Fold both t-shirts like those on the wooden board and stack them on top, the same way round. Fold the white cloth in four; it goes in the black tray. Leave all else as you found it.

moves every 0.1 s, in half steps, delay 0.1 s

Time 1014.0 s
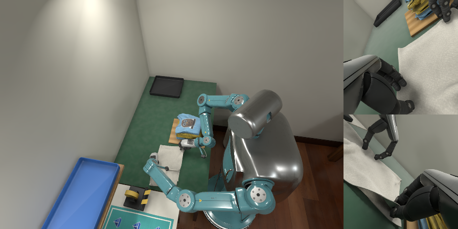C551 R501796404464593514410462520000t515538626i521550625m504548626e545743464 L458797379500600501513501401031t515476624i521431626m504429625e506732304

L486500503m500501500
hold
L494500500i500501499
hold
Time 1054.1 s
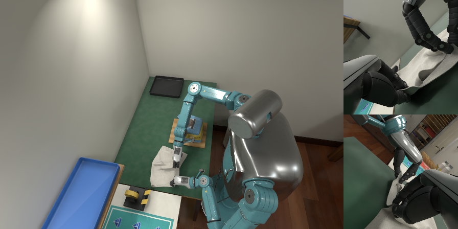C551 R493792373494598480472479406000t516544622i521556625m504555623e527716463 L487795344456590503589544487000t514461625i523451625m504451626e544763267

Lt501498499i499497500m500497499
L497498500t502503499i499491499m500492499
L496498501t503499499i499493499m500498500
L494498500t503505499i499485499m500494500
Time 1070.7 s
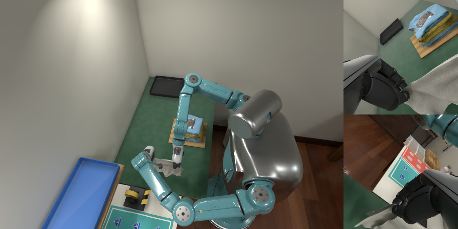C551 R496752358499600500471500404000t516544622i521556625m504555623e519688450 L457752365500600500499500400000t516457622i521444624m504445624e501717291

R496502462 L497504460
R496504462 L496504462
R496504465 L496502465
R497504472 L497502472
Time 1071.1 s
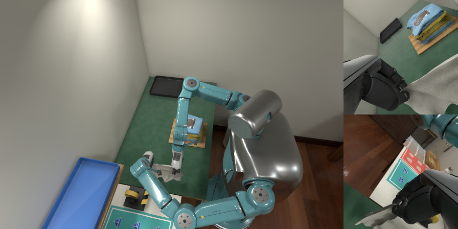C551 R495753350499600500471500404000t516544622i521556625m504555623e516688443 L456753357500600500499500400000t516457622i521444624m504445624e502718285

R498502479 L497502480
L499502490
R500500497
hold
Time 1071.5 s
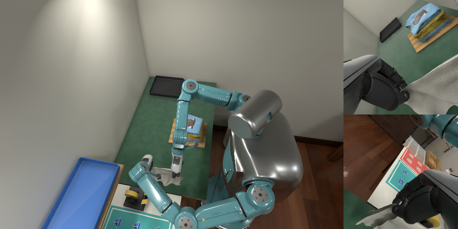C551 R494753346499600500471500404000t516544622i521556625m504555623e514689438 L456753353500600500499500400000t516457622i521444624m504445624e503719282

R500500500
hold
hold
hold
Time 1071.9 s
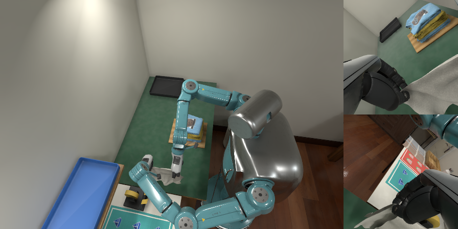C551 R494753346499600500471500404000t516544622i521556625m504555623e514689438 L456753353500600499499499400000t516457622i521444624m504445624e503719282

hold
hold
hold
hold
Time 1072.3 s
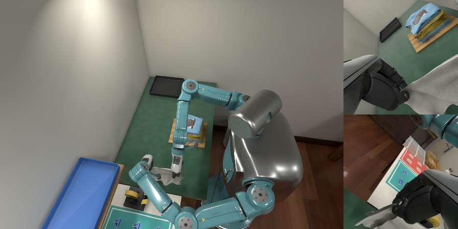C551 R494753346499600500471500404000t516544622i521556625m504555623e514689438 L456753353500600499499499400000t516457622i521444624m504445624e503719282

hold
hold
hold
hold
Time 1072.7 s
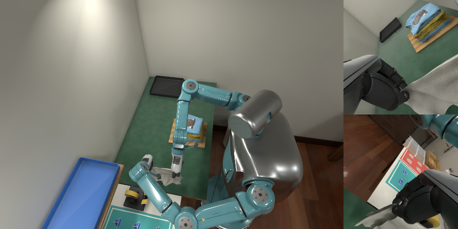C551 R494753346499600500471500404000t516544622i521556625m504555623e514689438 L456753353500600499499499400000t516457622i521444624m504445624e503719282

hold
hold
hold
hold
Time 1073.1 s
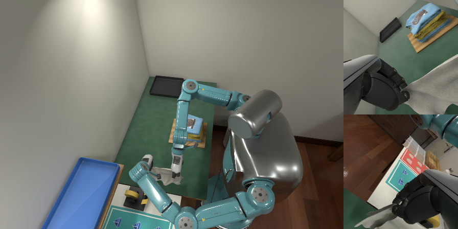C551 R494753346499600500471500404000t516544622i521556625m504555623e514689438 L456753353500600499499499400000t516457622i521444624m504445624e503719282

hold
hold
hold
hold
hold
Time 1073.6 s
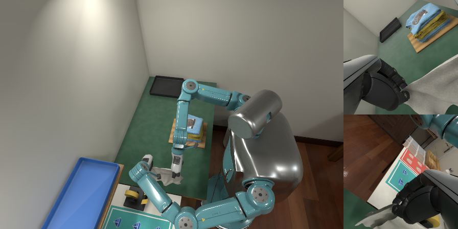C551 R494753346499600500471500404000t516544622i521556625m504555623e514689438 L456753353500600499499499400000t516457622i521444624m504445624e503719282

hold
R500510500 L500508500
R500520500e499504499 L500520500
R500530503e499508499 L501530501
R501534504 L500536503
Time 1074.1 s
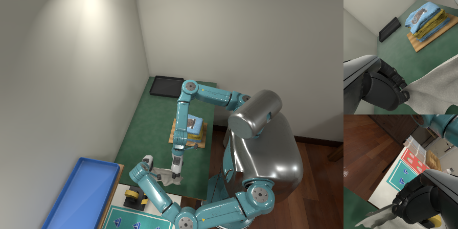C551 R494756346499600500471500404000t516544622i521556625m504555623e514689438 L456756353500600499499499400000t516457622i521444624m504445624e503720282

R501536507499500499500 L500536506
R501536507500498497500 L501536507503498500500
R501532510501498499500 L501532510
R501528513503500500500 L503530511503500500500
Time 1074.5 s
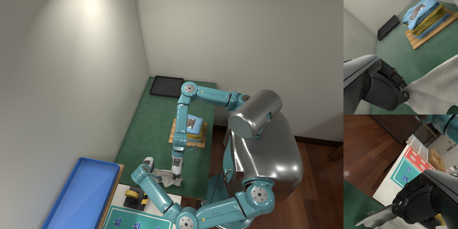C551 R495763347501600500472500404000t516544622i521556625m504555623e514693439 L456763355500600500499500400000t516457622i521444624m504445624e504723282

R503526520504500499500 L504526518503500500500
R504526524504500499500 L504526524504500501500
R504526527 L504526527504500501500e500510511
R506524528503500500500 L507524530503500500500
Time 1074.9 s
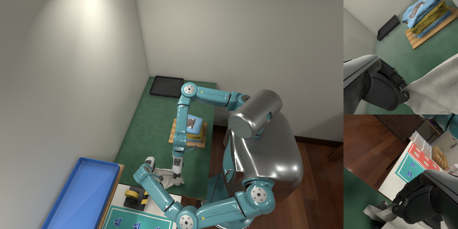C551 R495769352501600503472503404000t516544622i521556625m504555623e514696440 L457769359500600503499503400000t516457622i521444624m504445624e505727284

R507524532504500499500 L507522532504500499500
R506524534504500499500e507500518 L506522534506500500500
R507524535504500499500 L506524534
R506522534504500499500 L506524534503500500500
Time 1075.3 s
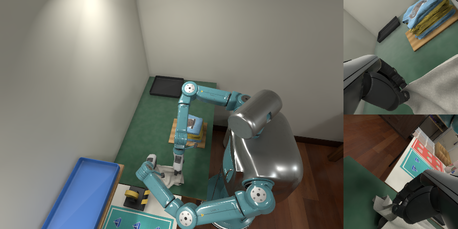C551 R497774359502600505472505404000t516544622i521556625m504555623e515698445 L458774366500600506499506400000t516457622i521444624m504445624e505729288

R506522534504500499500 L509524534503500500500
R507524532504500499500 L507522532504500501500
R507524530504500499500 L506522531504500501500
R507524530504500499500 L504522530506500500500
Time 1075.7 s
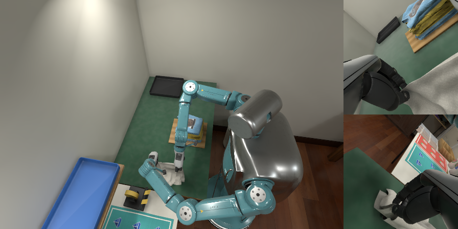C551 R498779366503600508472508404000t516544622i521556625m504555623e517699449 L460779373500600508499508400000t516457622i521444624m504445624e506732293

R504522530504500499500 L506524528
R504522530504500499500 L506524528503500500500
R504524530504500499500 L506524528504500501500
R506524528504500499500 L507524530506500500500
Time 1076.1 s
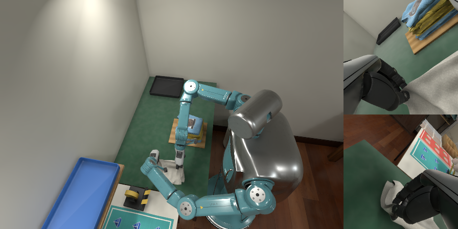C551 R499784372504599511472511405000t516544622i521556625m504555623e519701452 L461784379500599511499511401000t516457622i521444624m504445624e507734299

R506524528504500499500 L504522530
R506522528504500499500 L506522531503500500500
R506522531504500499500e507502513 L504522530504500501500
R504522530e507502513 L506524528504500501500
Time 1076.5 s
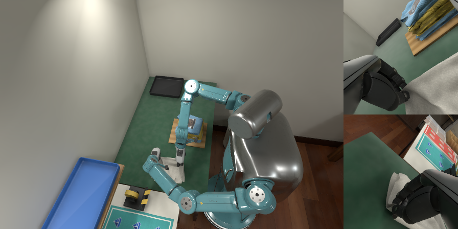C551 R500789378505599514472514405000t516544622i521556625m504555623e521703455 L462789386500599514499514401000t516457622i521444624m504445624e508736305

R504520527503500500500 L507520527506500500500
R504518524504500499500 L504518524
R504516518 L503514520
R503512514 L503510514
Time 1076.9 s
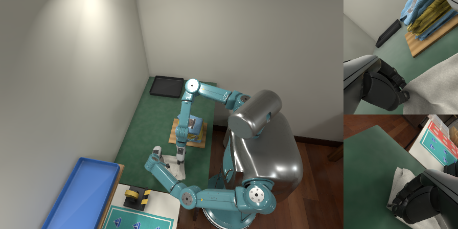C551 R501793384505599516472517405000t516544622i521556625m504555623e522704458 L463793391500599517499517401000t516457622i521444624m504445624e510738310

L501506507
L500502503501500501500
R500500500
hold
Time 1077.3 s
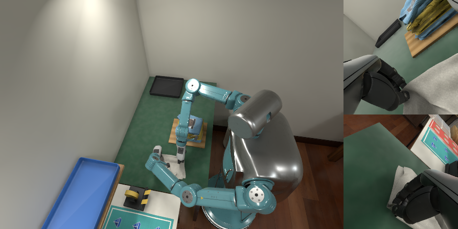C551 R502794385505599516472517405000t516544622i521556625m504555623e523704459 L463794392500599517499517401000t516457622i521444624m504445624e511738312

hold
R501502504497500503500 L501502504496500499500
R503506508494502503500 L503506508493500499500e494482517
R504508513492502503500 L503506511490500499500e494478523
R503508511492500503500 L500506508492500500500e497482523
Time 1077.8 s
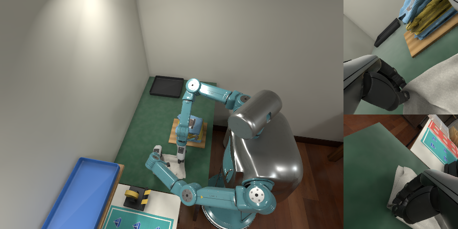C551 R502794386504599514472515405000t516544622i521556625m504555623e524705461 L464794393500599515499515401000t516457622i521444624m504445624e510737314

R501504507 L500504506494500500500
hold
Lm500502499
hold
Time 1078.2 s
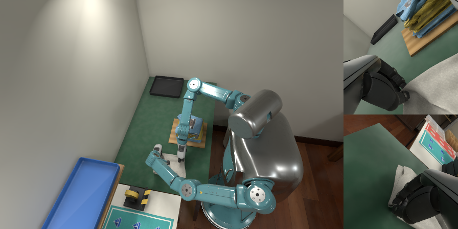C551 R502795387503599511472511405000t516544622i521556625m504555623e526706463 L464795394500599510499510401000t516457622i521444624m504445624e510734317

hold
hold
hold
L501502501
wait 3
Rt501509497i499491497m500499500 L500500503t501491497i499507497
R500502503t500501500i499496499m500501501 L501500504t500499500i500502500m500498501
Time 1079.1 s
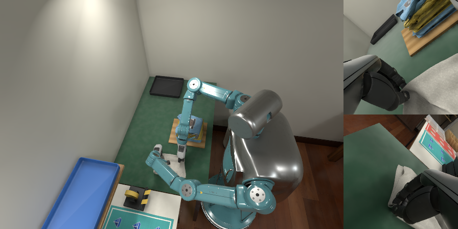C551 R502795387503599511472511405000t516544622i521556625m504555623e526706463 L464795394500599510499510401000t516457622i521444624m504445624e510735317

R501500507t500491501i500504500m500505501 L501498507t500508502i500497501m500494501e496492504
R503498511t500490502m500504502 L501498510t500510502i500496501m500494501e496488507
R501498513t500484501i500510500m500509501 L501498513t500515502i500490501m500491501e497488511
R503498514t500493501i500504501m500503501 L503498514t500506501i500496501m500498501
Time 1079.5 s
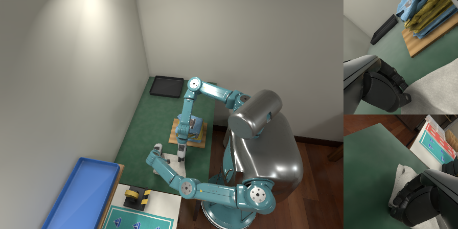C551 R502795389503599511472511405008t515536624i521559625m504560625e527706464 L464795396500599510499510401009t515465624i521441625m504440625e510733318

R501498513t500492500i500507500m500507500 L501498513t500507500i500494500m500494500
R503498511t500498500i500502500m500502500 L503498511t500502500i500499500m500498500
R501498510t500495500i500506500m500506500 L501498510t500505500i500495500m500494500
R501498507 L501498507t500504500i500496500e497490506
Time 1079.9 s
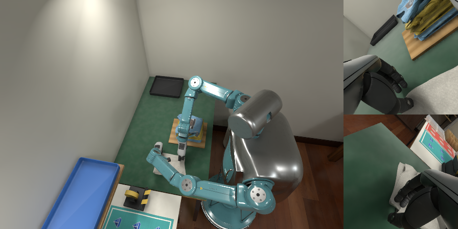C551 R503795392503599511472511405023t515528624i521566625m504566625e528705466 L465795399500599510499510401022t515472624i521435626m504434625e510732321

R501498504i500503500m500503500 L501498504
hold
hold
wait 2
R499480501 L500480503t500501500
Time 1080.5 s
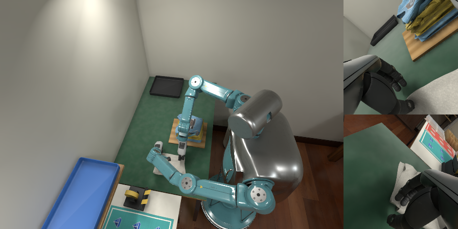C551 R503794392503599511472511405030t515525624i521569625m504569625e529705467 L465794399500599510499510401030t515475624i521431626m504431625e510731322

R500460503 L501460504i500499500m500499500
R501448507499506501500 L501448504500498500500
R503448508499514501500 L501450501499496499500t500501500i500499500
R501452510497522503500 L503456497496492499500i500499500
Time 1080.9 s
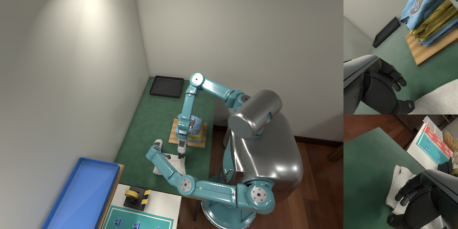C551 R503788393503599510470511405030t515525624i521569625m504569625e531701469 L465788400500599510500510401031t515476624i521430626m504430625e507728319

R501458510496528501500e526488522 L504464493496490499500t500501500m500499500
R503464511496530501500e527490524 L506468486497488500500
R503466508497532503500 L507470482497490500500t500501500i500499500
R503470508497532503500 L510474479496490499500
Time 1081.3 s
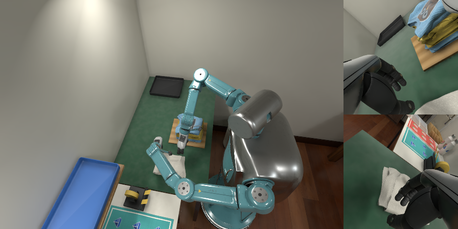C551 R504778395503600507453508412030t515525624i521569625m504569625e536698474 L466779399500600508507508401033t515477624i521429626m504429625e504724312

R504474510496530501500t500501500i500501500 L511476474496490499500e486474460
R504476510496530501500i500499500m500499500 L513480467496490499500
R504478510497532503500i500499500 L514482460496490499500t500501500m500499500
R504482510497532503500 L515484456496490499500
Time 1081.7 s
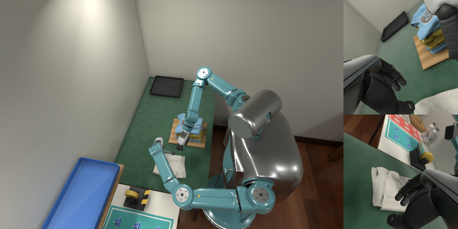C551 R504773397502600504434504425029t515525624i521570625m504569625e541699479 L468774393500600505514505401034t515477624i521428626m504429626e502719303

R506486508497530503500i500501500 L517488452496490499500
R506490508497528503500i500500501 L517492452496490499500
R504492507497526503500i500499500 L515494453496490499500i500499500
R504496507497520500500i500499500 L511498460
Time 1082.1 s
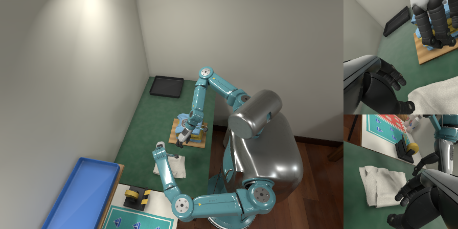C551 R505769399500600501419501441028t515525624i521569625m504568625e544702481 L471772383500600502521502402035t515478624i521428626m504428626e501716292

R503498506499514501500 L508500469497496500500
L506500483
R500502500500502500500
hold
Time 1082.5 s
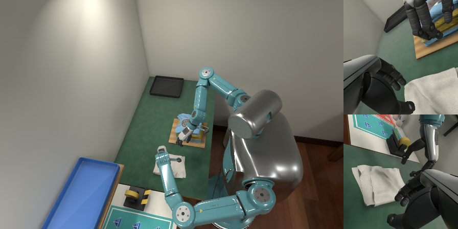C551 R506769400499600500413500451028t515525624i521568625m504568625e545703481 L473771377500600500525500403035t515478624i521428626m504428626e501715285

hold
hold
R501496501 L504506507500504500500
R501490501499498501500 L510512516499508499500
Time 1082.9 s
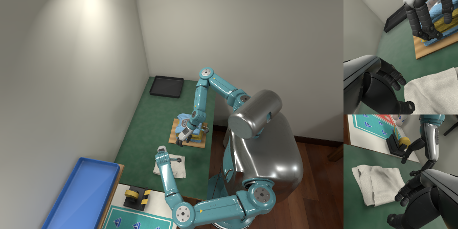C551 R506769400500600500413500451028t515525624i521568625m504568625e545703481 L473771377500600500525500403035t515478624i521428626m504428626e501715285

R503486503497496503500 L516518524499514499500
R506484503499496504500 L517522528499516501500e499506530
R507482504499496504500 L519522530499518501500
R509482506 L517522525497518500500
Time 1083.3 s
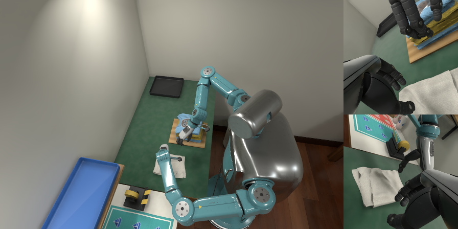C551 R506766400497600499414497449028t515525624i521568625m504568625e547702482 L477775382500600499515499401035t515478624i521428626m504428626e501717290

R506488506499498501500 L517524523499518499500
R501492504499498501500 L516524521500518500500
L509514514
L503504506
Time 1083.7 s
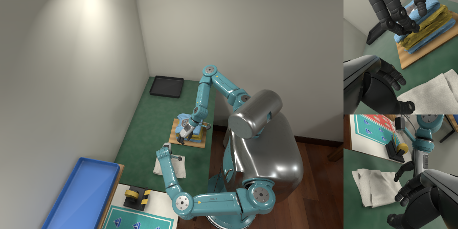C551 R507763401496600498415496447028t515525624i521568625m504568625e550701484 L480780386500600498502498400035t515478624i521428626m504428626e502720296

R500500500
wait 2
L500502500
L500504500
L500506500
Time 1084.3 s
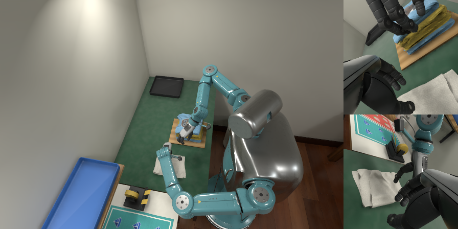C551 R507763401496600498415496447028t515525624i521568625m504568625e551701484 L480780387500600498502498400035t515478624i521428626m504428626e502720297

L500506500
L500506500
L500506500
L500506500
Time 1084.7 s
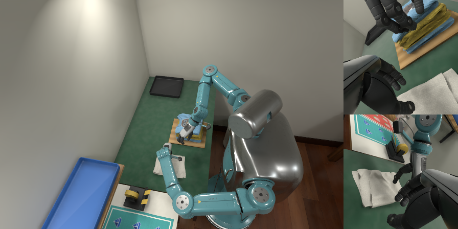C551 R507763401496600498415496447028t515525624i521568625m504568625e551701484 L480782387500600498502498400035t515478624i521428626m504428626e502721297

L500506500
L500506500
L500506500
L500504500
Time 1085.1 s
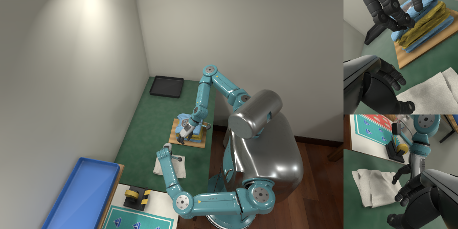C551 R507763401496600498415496447028t515525624i521568625m504568625e551701484 L480783387500600498502498400035t515478624i521428626m504428626e502722297

hold
hold
R489494511499506504500
R476488521499512507500
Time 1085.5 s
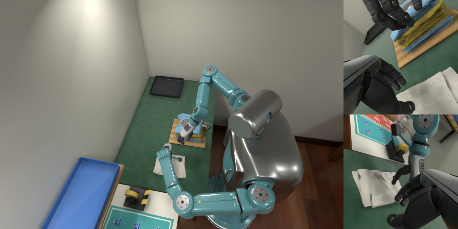C551 R507763401496600498415495448028t515525624i521568625m504568625e551701484 L480783387500600498502498400035t515478624i521428626m504428626e502722297

R463480531497518511500e520492511 L500500500
R456476538494524514500
R455474543494526517500
R458474543494526517500
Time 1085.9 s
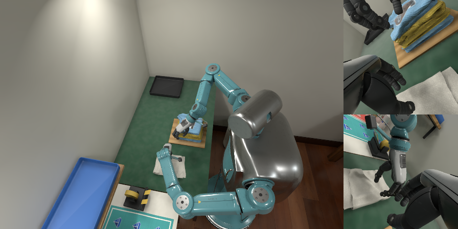C551 R499759408487599496409486461028t515525624i521568625m504568625e555700486 L480783387500600498502498400035t515478624i521428626m504428626e502722297

R459476541494526517500
R461476540496526516500
R466476540496526516500
R471476538494526517500
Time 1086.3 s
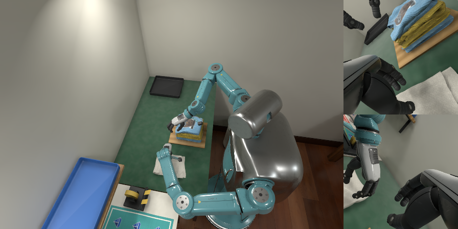C551 R490754417475597496406474479028t515525624i521568625m504568625e559701488 L480783387500600498502498400035t515478624i521428626m504428626e502722297

R475476537496524521500
R479478535499520524500
R480478534500516525500
R479478535502514527500
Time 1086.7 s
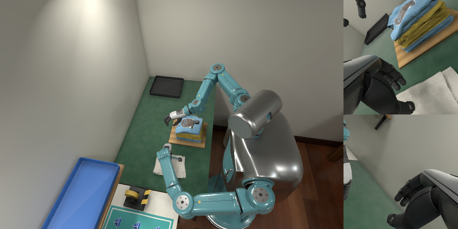C551 R484748425460591498409460495028t515525624i521568625m504568625e563703489 L480783387500600498502498400035t515478624i521428626m504428626e502722297

R480480537503514528500
R482480535503514528500
R486480534502514530500
R487480533502512530500
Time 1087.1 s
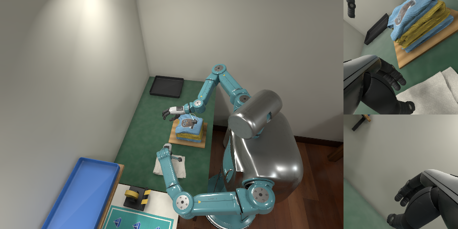C551 R479744432442582504419442503028t515525624i521568625m504568625e566705490 L480783387500600498502498400035t515478624i521428626m504428626e502722297

R492482534503512528500
R493484533502512527500e507504501
R499486533502512530500e507504501
R506486531502512530500
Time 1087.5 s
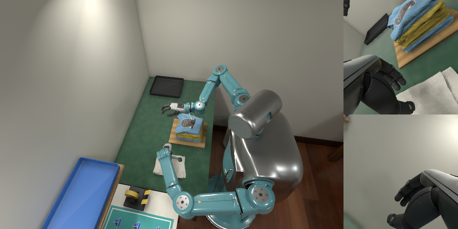C551 R477739439427568511433427509028t515525624i521568625m504568625e569706491 L480783387500600498502498400035t515478624i521428626m504428626e502722297

R520488534504510530500
R536488535507508530500
R551488534507506530500
R562490531507506530500
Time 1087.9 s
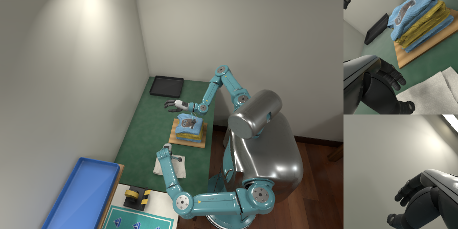C551 R482736447415550518451413510028t515525624i521568625m504568625e574708492 L480783387500600498502498400035t515478624i521428626m504428626e502722297

R571490528507504530500
R571492522509504528500
R547496512504504518500
R516498504501502507500
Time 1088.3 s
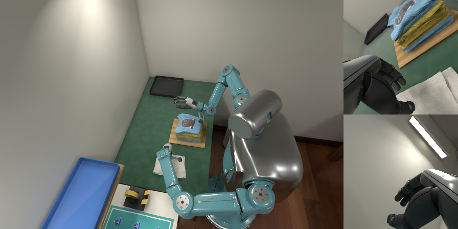C551 R496733452408531523470405507028t515525624i521568625m504568625e584708493 L480783387500600498502498400035t515478624i521428626m504428626e502722297

R500500500
hold
hold
R530502501503502511500 L500500503499504499500
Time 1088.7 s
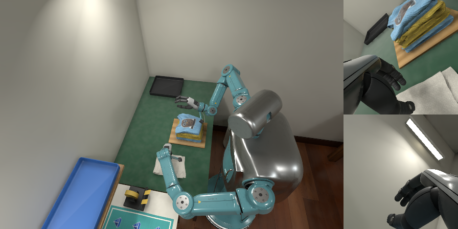C551 R497733453407530523471405507028t515525624i521568625m504568625e585708493 L480783387500600498502498400035t515478624i521428626m504428626e502722297

R561502501504504524500 L501500507499506499500
R574502497504502524500 L503502511499508501500
R572504490504500518500 L501504513499508501500
R573506485504496513500 L501508513500510500500
